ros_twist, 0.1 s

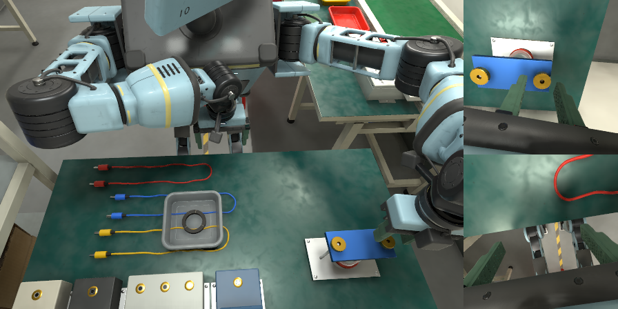R 305 33 47, 0 1 -100, 0 -100 -1, 110. L 626 320 154, 0 -1 -100, 21 98 -1, 40. Base. Camera 740 -3 644, -55 8 -83, 11 99 2

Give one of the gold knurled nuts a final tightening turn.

right_twist: {linear: {x: 0.000, y: 0.000, z: 0.000}, angular: {x: 0.00, y: 0.00, z: 0.00}}
right_gripper: {position: 0.110}
left_twist: {linear: {x: -0.004, y: 0.006, z: -0.061}, angular: {x: 0.01, y: 0.01, z: 0.72}}
left_gripper: {position: 0.040}
cmd_vel: {linear: {x: 0.000, y: 0.000}, angular: {z: 0.00}}
